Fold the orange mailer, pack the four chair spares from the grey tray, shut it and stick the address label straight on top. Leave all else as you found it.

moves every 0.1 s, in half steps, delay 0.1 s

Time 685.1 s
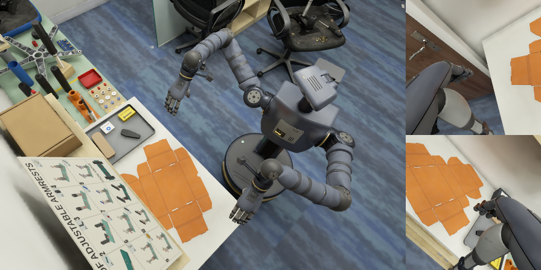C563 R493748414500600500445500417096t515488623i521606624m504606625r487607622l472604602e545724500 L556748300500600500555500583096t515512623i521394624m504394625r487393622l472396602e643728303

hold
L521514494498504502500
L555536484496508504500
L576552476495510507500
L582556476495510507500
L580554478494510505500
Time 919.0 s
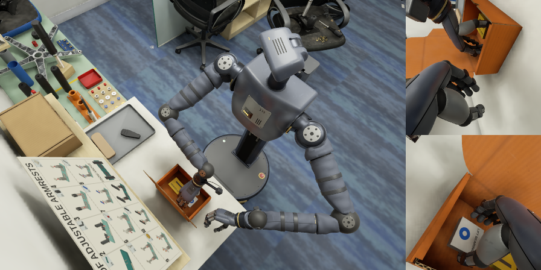C563 R508809319500600500430500428066t515506625i521587625m504587625r487588622l473589609e478747402 L534794285451574454572504430023t515472624i521434625m504434626r488433622l472430610e648731285

R481416526e468452519
R466436542e462460540
R451458555e460470560
R438478565500502500500e460476578
R431492569
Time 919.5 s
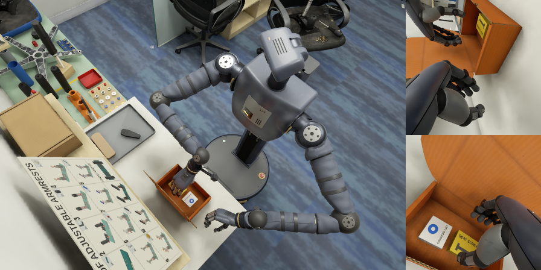C563 R498793331500600499430499429067t515506625i521588625m504588625r487588622l473590609e468736415 L534793285451574454572504430023t515472624i521434625m504434626r488433622l472430610e648731285

R427500572502502500500
R427500570
R427500570500502500500e482476596
R429500571500502500500
R429500571
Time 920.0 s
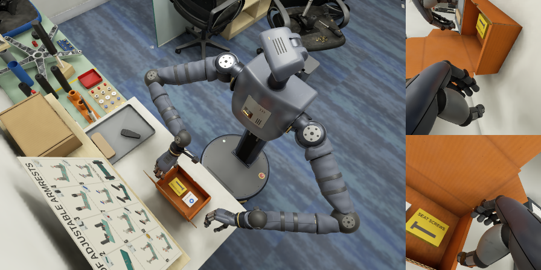C563 R477793351500600500428500430067t515506625i521588625m504588625r487588622l473590609e462731442 L534794285451574454572504430023t515472624i521434625m504434626r488433622l472430610e648731285

R427500570500502500500
R424500564
R419502558500502500500
R412502549e510476555
R409502539500502500500e508480539
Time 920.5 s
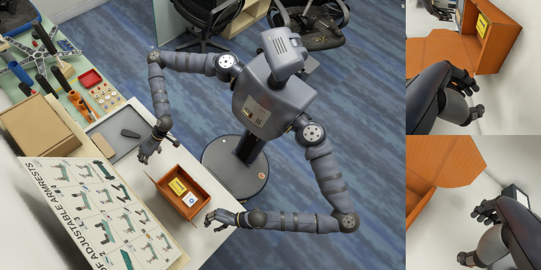C563 R455794368500600500428500431067t515506625i521588625m504588625r487588622l473590609e464726463 L534793285451574454572504430023t515472624i521434625m504434626r488433622l472430610e648731285

R407502533500502500500e507486529
R404504530500502500500e504486520
R403502530500502500500
R403502530500504500500
R403502530
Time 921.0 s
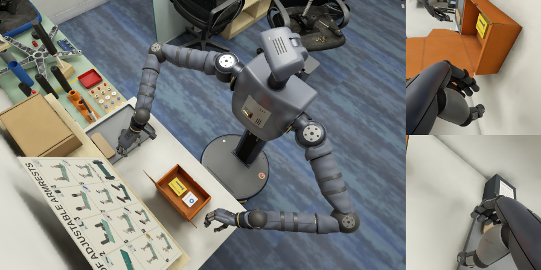C563 R429794376501600500426500433067t515506625i521588625m504588625r487588622l473590609e465723468 L534794285451574454572504430023t515472624i521434625m504434626r488433622l472430610e648731285

R404504530500502502500
R404504530
R406506530
R413514531500502500500
R421524532
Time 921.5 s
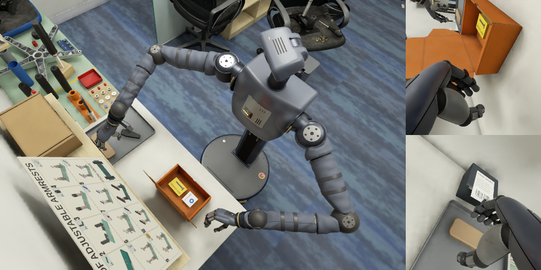C563 R403797385501600500425501434067t515506625i521588625m504588625r487588622l473590609e464724464 L534793285451574454572504430023t515472624i521434625m504434626r488433622l472430610e648731285

R431536531
R443544530
R466530520
hold
hold
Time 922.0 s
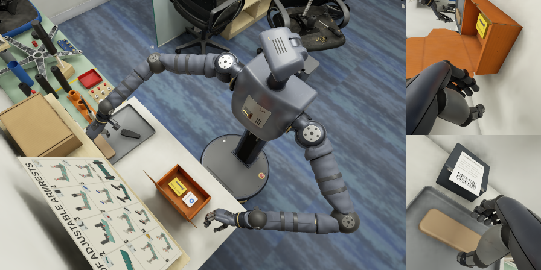C563 R390804391501600500425500434067t515506625i521588625m504588625r487588622l473590609e463729458 L534794285451574454572504430023t515472624i521434625m504434626r488433622l472430610e648731285

hold
R500530496e498508484
R499560494
R499566494
R500554498
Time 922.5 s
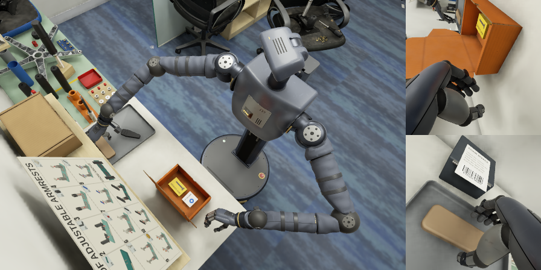C563 R390814390501600500425500434067t515506625i521588625m504588625r487588622l473590609e464734453 L534794285451574454572504430023t515472624i521434625m504434626r488433622l472430610e648731285

R500530500
hold
hold
Rt500504500i500496500m500496500r500496500l500496500
Rt500505500i500495500m500495500r500495500l500495500
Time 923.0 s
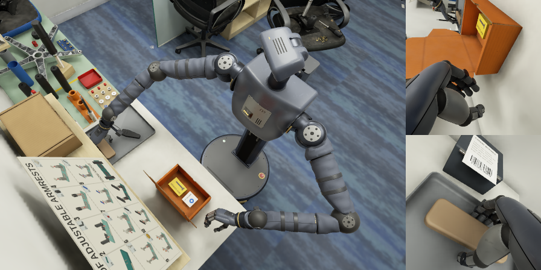C563 R390818390500600500425500434065t515507625i521587625m504587625r487587622l473589609e464736451 L534793285451574454572504430023t515472624i521434625m504434626r488433622l472430610e648731285

Ri500495500m500495500l500495500
Rt500504500i500495500m500495500r500495500l500495500
Rt500504500i500495500m500495500r500495500l500495500
Rt500504500i500495500m500495500r500495500l500495500
Rt500504500i500495500m500495500r500495500l500495500
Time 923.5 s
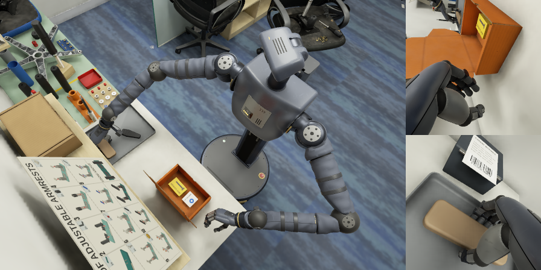C563 R390818390500600500425500434052t515512625i521579626m504580625r487580622l473580609e464736451 L534794285451574454572504430023t515472624i521434625m504434626r488433622l472430610e648731285

Rt499500500i500499500m501500500r500494500
Rt500505500i500499500m501500500r500499500
Rt500511499i500497500m500499500r500499499
Rt500514498i500495499m500497499
hold
Rt500512498i500492499m500495499l499497500
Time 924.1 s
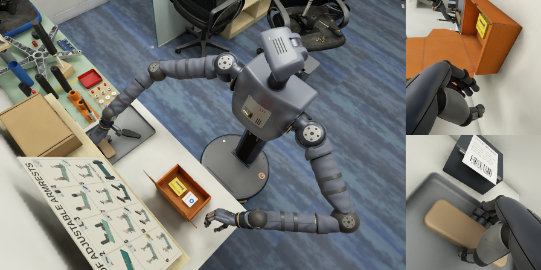C563 R390818390500600500425500434050t516514624i521578625m504579625r487578621l473577609e464736451 L534794285451574454572504430023t515472624i521434625m504434626r488433622l472430610e648731285

hold
Rt499512499l500499500
R502494500t499513499
R506464497
R510432495
R521416490
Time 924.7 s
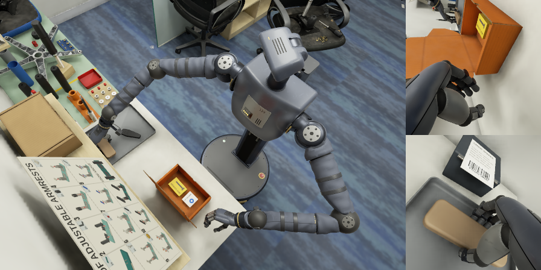C563 R391811389500600500425500434050t516513624i521577625m504578625r487578621l473575609e463732455 L534794285451574454572504430023t515472624i521434625m504434626r488433622l472430610e648731285

R536416482e498450538
R556434476e502456538
R572454473
R586474471500498500500
R596488470
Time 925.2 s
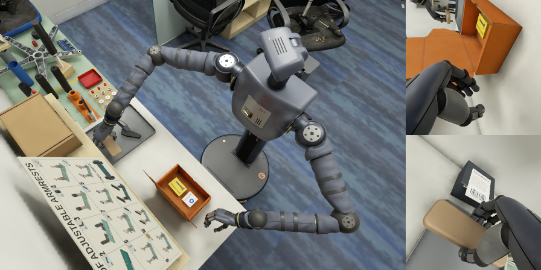C563 R408795383499600500425500434050t515513624i521577625m504578625r487578621l473575609e464722465 L534794285451574454572504430023t515472624i521434625m504434626r488433622l472430610e648731285

R601496468500498498500
R601496468500498498500
R601496470500498500500
R601496470500498500500e497498494
R601496470500496498500e497502486
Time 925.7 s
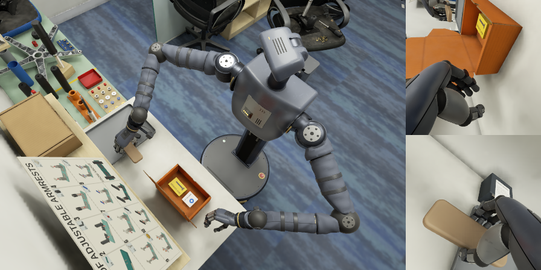C563 R436794374499600500426499432050t515513624i521577625m504578625r487578621l473575609e465723468 L534794285451574454572504430023t515472624i521434625m504434626r488433622l472430610e648731285

R599496468e496510480
R599498466e493514471
R596498460500498500500e490514459
R590496451e488516443
R583498441502496498500e489518427
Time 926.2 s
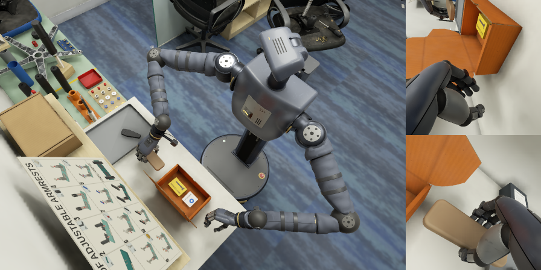C563 R462793363499600500428499431050t515513624i521577625m504578625r487578621l473575609e463726458 L534793285451574454572504430023t515472624i521434625m504434626r488433622l472430610e648731285

R578498432e491520414
R575498426e497522406
R575498426500498500500e504520399
R573498426e508516403
R571498427498498500500e516518404
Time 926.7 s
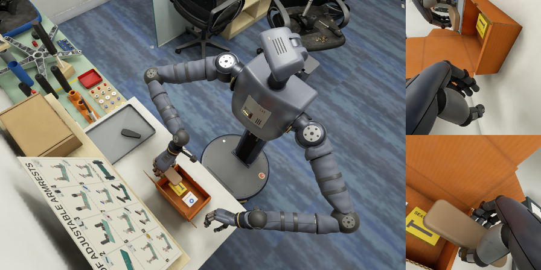C563 R484793344500600500429500429050t515513624i521577625m504578625r487578621l473575609e463732432 L534793285451574454572504430023t515472624i521434625m504434626r488433622l472430610e648731285

R569504429e523520407
R566516435500498500500e529524413
R557526444e531524427
R533518467
R511504491
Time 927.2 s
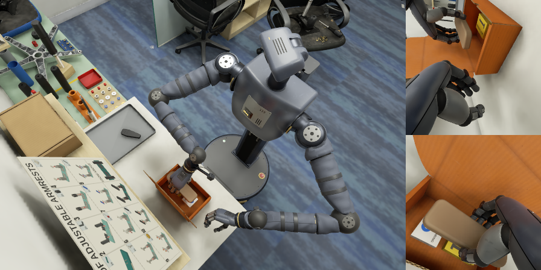C563 R499797328500600500430500429050t515513624i521577625m504578625r487578621l473575609e470737411 L534794285451574454572504430023t515472624i521434625m504434626r488433622l472430610e648731285

hold
hold
Rt498513498i499494499r501499500l501500500
R500500500
hold
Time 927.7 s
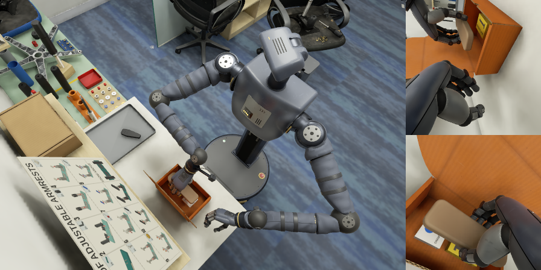C563 R499797328500600500430500429050t514513624i521577625m504578625r488578621l473576609e470737412 L534794285451574454572504430023t515472624i521434625m504434626r488433622l472430610e648731285

R498500500
hold
hold
Rt501513499r500499500
hold
R500514502
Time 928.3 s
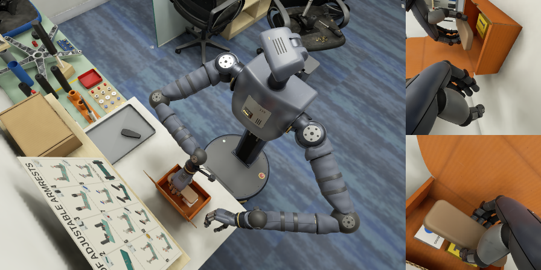C563 R499797328500600500430500429050t515513624i521578625m504578625r488579622l474576609e470737412 L534794285451574454572504430023t515472624i521434625m504434626r488433622l472430610e648731285

R500538500
R502550500
R502550500
R500544500
R500538502e506514499
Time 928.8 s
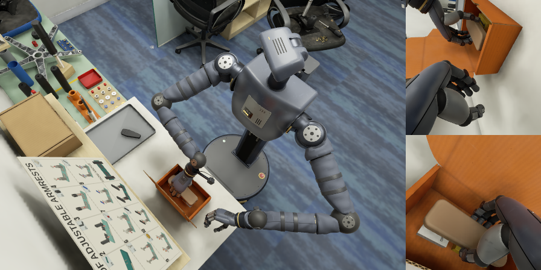C563 R499809328500600500430500429050t515513624i521578625m504578625r488579622l474576609e472744412 L534794285451574454572504430023t515472624i521434625m504434626r488433622l472430610e648731285

R500526502t500507500i500497500m500498500l499500500
R502510500t499500500i500499500m500499500r500499500l500501500
Rt500499500i500502500m500502500r500502500l500502500
R500500500t500498500i500503500m500503500r500503500l500503500
Rt500497500i500504500m500504500r500505500l500504500
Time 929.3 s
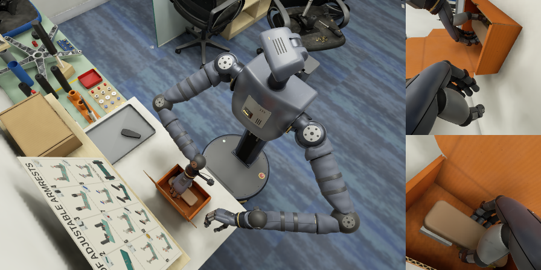C563 R499813328500600500430500429054t515511625i521580625m504580625r488580622l473578609e473745412 L534793285451574454572504430023t515472624i521434625m504434626r488433622l472430610e648731285

Rt500495500i500505500m500505500r500506500l500509500
Rt500497500i500504500m500504500l500506500
hold
Rt501501500l499502500
hold
Rl499502500
Rl500501500
hold
R498476502
